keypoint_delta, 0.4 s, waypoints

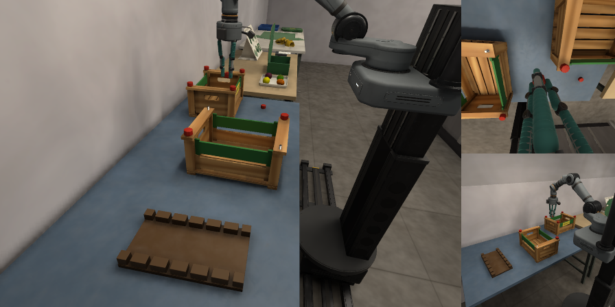R -2 308 1065, -1 100 -1, -53 0 85, 28. Base. Camera 1361, 2 56 83, 100 -3 0

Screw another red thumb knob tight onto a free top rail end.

R431493375493501529510501471
